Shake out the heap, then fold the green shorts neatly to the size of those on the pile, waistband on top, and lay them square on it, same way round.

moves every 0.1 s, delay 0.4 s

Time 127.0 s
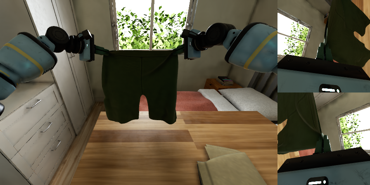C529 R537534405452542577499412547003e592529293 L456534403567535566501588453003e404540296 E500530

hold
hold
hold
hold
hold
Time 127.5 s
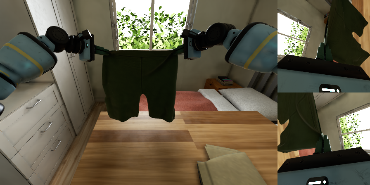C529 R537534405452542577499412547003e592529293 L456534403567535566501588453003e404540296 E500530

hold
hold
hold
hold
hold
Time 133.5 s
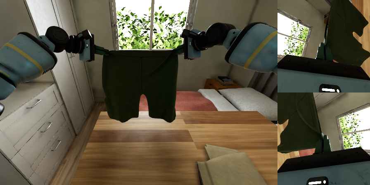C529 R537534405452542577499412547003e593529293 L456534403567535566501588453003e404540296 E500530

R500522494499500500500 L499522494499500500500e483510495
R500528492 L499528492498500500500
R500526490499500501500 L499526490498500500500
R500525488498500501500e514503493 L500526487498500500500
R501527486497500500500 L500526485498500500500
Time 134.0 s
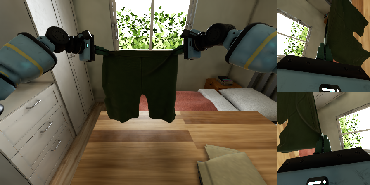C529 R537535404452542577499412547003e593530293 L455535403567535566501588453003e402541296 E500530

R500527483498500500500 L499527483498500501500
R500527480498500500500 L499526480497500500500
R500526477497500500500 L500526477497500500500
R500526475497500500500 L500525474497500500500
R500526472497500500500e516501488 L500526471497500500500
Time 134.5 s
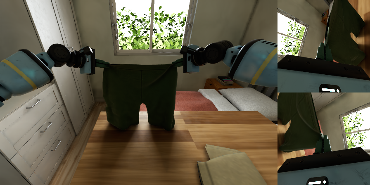C529 R537550398452544576500414550003e601533289 L456549396566537565501586450003e392547291 E500530

R500527471497500500500e516502487 L499526470497500500500
R500527471497500500500e516505487 L499526470497501500500
R500529470496500500500 L500528470496501500500
R500529471496500500500 L500530471496500500500e484503485
R500529471496499501500 L500528471496500500500e485501485
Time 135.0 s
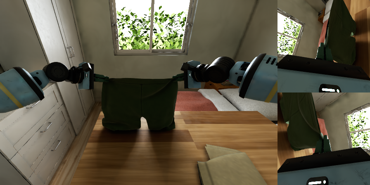C529 R537564385452548574500416555003e610535283 L456564384566541563501584445003e381552284 E500530

R500530470496499501500 L500529470496500500500
R500529469496499501500 L500529469496500500500
R499530469496499501500 L500529469496500500500
R499530469496499501500e510512489 L500529469495501500500
R500530469495499500500 L500529469495501500500
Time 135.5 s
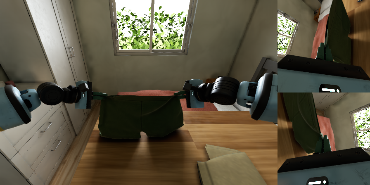C529 R537580370452553570500420560003e619540277 L456579368566545560501580440003e371554275 E500530

R500530469495499500500 L500530469496500500500
R500532469495499501500e511526487 L500531469496500500500
R499531469496499501500e510530486 L500530469496500500500
R500532469496499501500e509527485 L500530469495500500500
R499529470496499501500e507524485 L500529470496500500500
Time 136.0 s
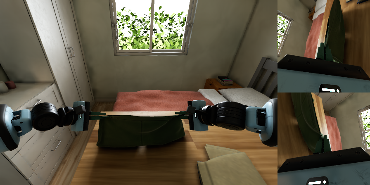C529 R537595353450557565500424566003e625548271 L456595352566549556501575434003e365558267 E500530

R499532470495499500500e506525485 L500532471495500500500
R499531471496499500500e505525485 L500531472496500500500
R500531472496499501500e505524483 L500530471496501500500
R500530472496499501500e504523483 L500529472496501500500
R500528472496500501500e503519483 L500527472496500500500
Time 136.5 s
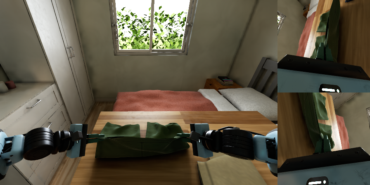C529 R537612336449561560500430571003e630561264 L456611335566553553501570429003e361565259 E500530

R500528472496500501500e502518483 L500528472495500500500
R499525472496499501500e502517482 L499525473496500500500
R499525472496499500500e502518482 L499525473496500500500
R500524472496499501500e502517480 L500523472497500500500e498516483
R500522472497499502500e502515479 L500521472497500500500e499518480
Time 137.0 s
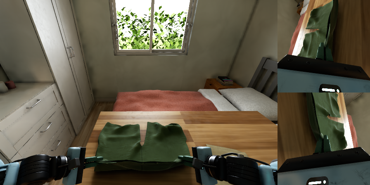C529 R537628321447565555500436576003e632573255 L456627319566557548501564424003e359572252 E500530

R499519472497498502500e502512478 L500519473497500500500e499517479
R499518473497498502500e501512478 L500518474497500500500
R499518474497498502500e501509479 L500517474e500512481
R499517474498499502500e501507481 L500516475498500500500e500512479
R499515475498499502500e501506482 L500515475497499500500e500511480
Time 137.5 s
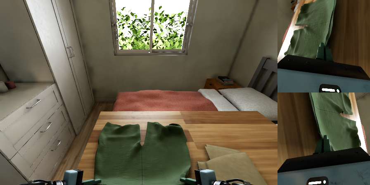C529 R537640306445567550500441580003e634582244 L456640305567560545501559420003e358579243 E500530

R499513477498499502500e501505483 L500513477e500509482
R500508485498499501500e500503489 L500508486499500500500e500505489
Re500500496 Le500501497
hold
hold
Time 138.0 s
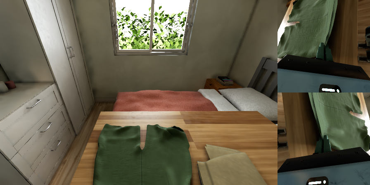C529 R537649292442567545500444583003e634587234 L456649291566562542501556417003e358586233 E500530

hold
hold
hold
hold
E500502
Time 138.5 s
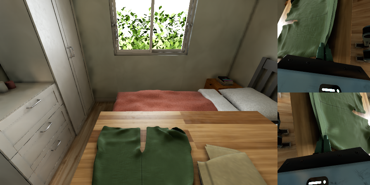C529 R537651289441568544500445584003e634588231 L456651288566562542501555417003e358587230 E500530

E500519
E500547
E500577
E500594
E500591
E500565
hold
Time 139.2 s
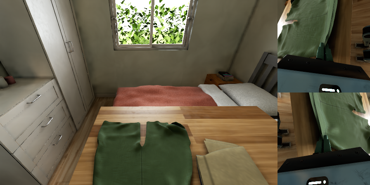C533 R537650289441568544500445584003e634587231 L456649288566562542501555417003e358585231 E500534

hold
hold
hold
hold
hold
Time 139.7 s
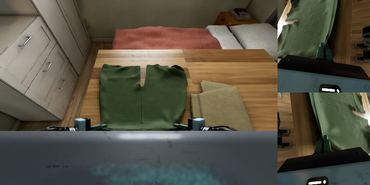C556 R537641293441568544500445584003e634578235 L456640292567562542501555417003e358577235 E500557

R500501496500499501500 L500501496499500500500
R500501493500498502500 L500502493499501499500
R500502490499498503500e502498493 L500502491499502498500
R499502489499498503500e502498492 L500502490499502497500
R499502489499497503500e502497494 L500502489499501498500
R500501490499497503500e503495496 L499502490499501498500
R500502490499498503500e503495497 L500502490498501498500
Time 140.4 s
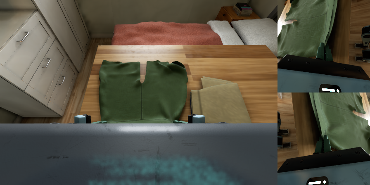C557 R537641292440567544500445584003e634577235 L457640291567562541500555416003e358576235 E500558

R500501492499498503500 L500501492499501498500
R500501495 L500500495
hold
hold
hold
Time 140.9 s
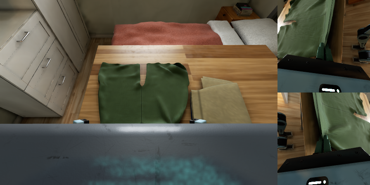C557 R537641287434564540499446584003e635575231 L456641286571560538501553415003e357575233 E500558

hold
hold
hold
R500500500500500500527 L500501500500500500527
hold
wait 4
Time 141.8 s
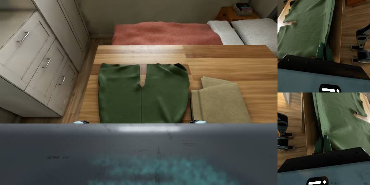C557 R537642286433563539499447585012e636575232 L457642285571559537501553415012e357574233 E500558

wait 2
R507500497 L494499498
R520498493 L480498493
R528496491 L471496491499501501500
R528494494499499498500 L471495494498501503500
R524492501497498495500 L475493501498501506500
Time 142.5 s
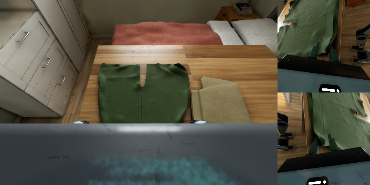C557 R537642286433563539499447585030e636575232 L456642285572559537501553415030e357574233 E500558

R519488508496498493500 L479490507497502508500
R515485511495497492500 L481488510496502509500
R514481515494496490500 L482484514495503511500
R515475520493496489500 L482479518494504513500
R513473522493495488500 L485475521494504514500
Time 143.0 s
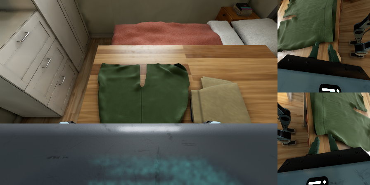C557 R550639284435567536495449586030e640560231 L443639283568564535496550414030e352560232 E500558

R511475521494493487500 L488476522495505514500e501501508
R509477519496491487500 L493477523497507514500
R508478519499490487500 L497479522500509514500
R507479519501489487500 L499479523503511514500
R507480519501489487500 L499481523504512514500
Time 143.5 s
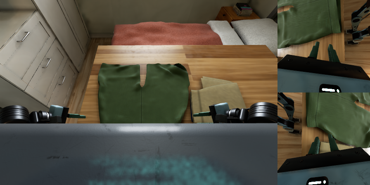C557 R558627293448582523478461590030e641553234 L433628292554581524481539410030e351551233 E500558

R507481518501489486500 L499481524504512514500
R506482517502488486500 L500481525503511514500
R506482517502488486500 L501481525503511514500
R506483515501488486500 L501482524504512515500
R506484512501488486500 L501484523504512515500
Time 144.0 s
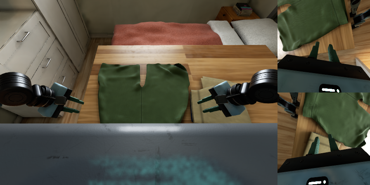C557 R562616303466593514453470583030e639558244 L432617304535592518455533417030e353556244 E500558

R506486509501488486500 L501485522504512515500
R505487507501487488500 L501486520504513512500
R504488505501485492500 L502487519504515509500
R503489503500484496500 L503488518504516507500
R503490502499483497500 L505488518504517506500
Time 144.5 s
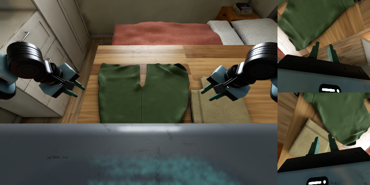C557 R565607311488598513429483568030e633562257 L432607317513597518430522432030e361560262 E500558

R502491502499483497500 L505488518505516505500
R502491502499483497500 L505489517505516505500e507492511
R502492502499484498500 L505490516504515505500
R502493501500485498500 L505490515504515505500
R502494501500485498500 L505492514504514505500
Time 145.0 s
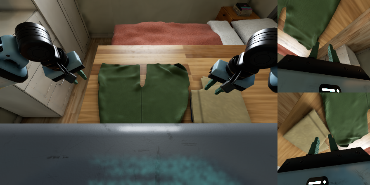C557 R567601313496599511411492544030e631561263 L434600327504597523411514456030e367559272 E500558

R501494501499485498500 L505492513504514505500
R501495501499486498500 L505494512503513505500
R501496501500487497500e500495503 L506494511503513504500
R501496501500488498500 L505495510503512504500
R501497500499488498500 L505496509503511504500
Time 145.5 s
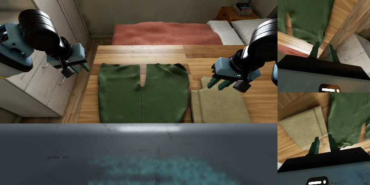C557 R568597314497599510401496516030e630560264 L436595335502596529402508483030e371556278 E500558

R501498500499491499500 L504497507503508503500
R500500500500496499500 L502498503
L500499501500501500500
hold
L500500500
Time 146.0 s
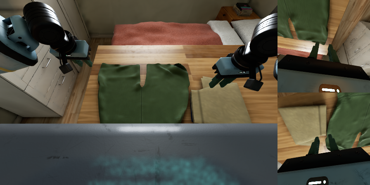C557 R569595315499600508400500492030e630558266 L439593341502594533400500506030e374555282 E500558

hold
R500504500e500505500 L500505500e500507500
R500513499499500500500e499518502 L500514499499500500500e501523502
R500522499498500500500e499530505 L500524499498500500500e502539505
R500526500e500536505 L500528500e503547506
R500526500e500535504 L500526500e503545505
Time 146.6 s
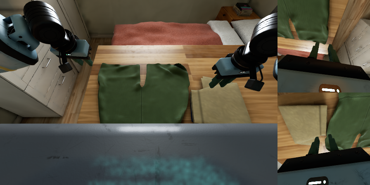C557 R569595315499600509400500491030e630558266 L439592341502594534400499508030e374555282 E500558

R500521500e500530504 L500520500e502538505
R500518500e500527505 L500517500e502533505
R500517500e500527504 L500517500e502532505
R500517500e500526504 L500517500e502531505
R500518500e500526504 L500517500501500500500e503532504
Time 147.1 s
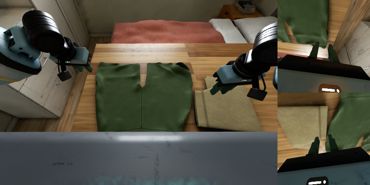C557 R569597307499600507400500491030e630563261 L439595334502595532400500508030e376564277 E500558

R500518500501500500500e499527504 L500517501e504533504
R499513501e499526505 L500513501501500500500e506532505
R500506501e498519505 Le506524505
L500500500501500500500
hold
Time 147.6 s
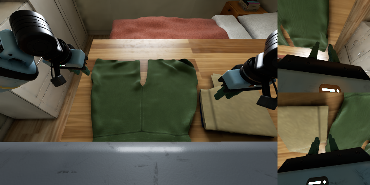C557 R569594301499600507400500491030e630564256 L439591327502594533400500508030e377568273 E500558

hold
R500502500500500500500 L500502500
R500501500
B500499495
B501497484
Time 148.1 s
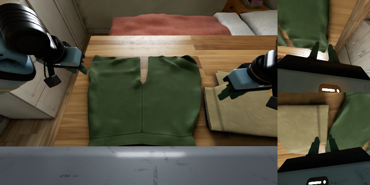C557 R569590299499600508400500491030e629565256 L439587325503594534400500508030e379571272 E500558

B501495468
B502492453
B502490441
B502488433
B502487429
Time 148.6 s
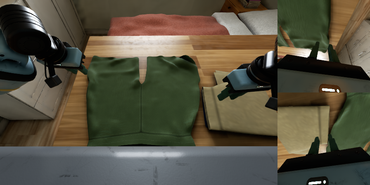C557 R569590299499600509400500491030e630565256 L439587325503594534400500508030e379571272 E500558

B503488429
B503489434
B502490443
B501492456
B501495470
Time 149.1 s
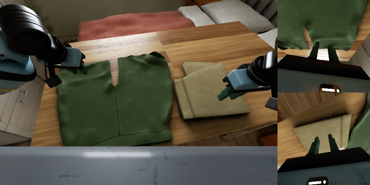C557 R569590299499600509400500491030e629565256 L439588325502594534400500508030e379571272 E500558

B501498486
hold
hold
hold
hold
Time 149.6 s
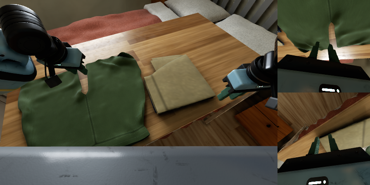C557 R569590299499600509400500491030e629565256 L439587325502594534400499508030e378571272 E500558

hold
hold
R486502496500498500510e496497509 L508501509500497500515e505493508
R473503492499496500500e491495518 L516502518501494500500e510485517
R465504490499495499500e487494525 L521503525501493500500e516485521
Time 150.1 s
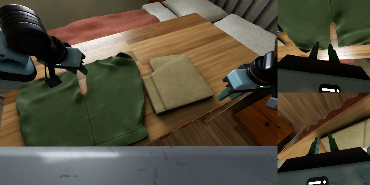C557 R569590299499600509400500491030e629565256 L439587325502594534400500508030e379571272 E500558

R462505489499495500500e483493529 L522504527501492500500e523492521
R458505488499494500500e480491531 L524504528502491500500
R456506487498493500500e476487534 L525504528502491500500
R454506486498493500500e472483536 L526504530502490500500
R454506486498494500500e468481536 L527505531502490500500
